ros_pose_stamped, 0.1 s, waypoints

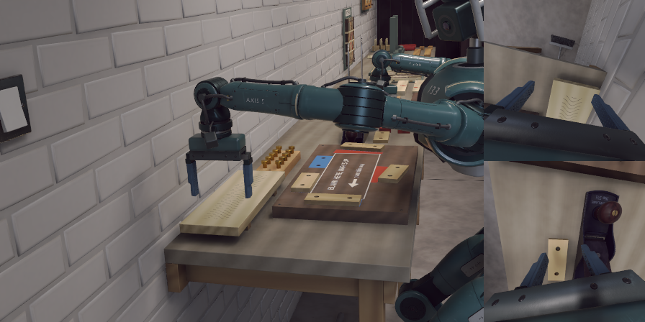R 307 -521 80, 7 3 -100, 94 32 7, 64. L 546 407 126, 0 -1 -100, 100 0 0, 110. Base. Camera 114 1540 523, 31 -91 -27, -95 -30 -6
right_pose: {position: {x: 0.3073, y: -0.5207, z: 0.0796}, orientation: {x: 0.581, y: 0.813, z: 0.031, w: 0.018}}
right_gripper: {position: 0.0639}
left_pose: {position: {x: 0.5456, y: 0.4067, z: 0.1262}, orientation: {x: 0.707, y: 0.707, z: -0.005, w: 0.003}}
left_gripper: {position: 0.1100}
base: {forward: 0.0000, left: 0.0000, turn_left: 0.000}

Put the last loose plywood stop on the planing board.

right_pose: {position: {x: 0.3010, y: -0.5767, z: 0.0780}, orientation: {x: 0.698, y: 0.715, z: 0.027, w: 0.029}}
left_pose: {position: {x: 0.5455, y: 0.4065, z: 0.1255}, orientation: {x: 0.707, y: 0.707, z: -0.005, w: 0.003}}
base: {forward: 0.0000, left: -0.0002, turn_left: 0.000}
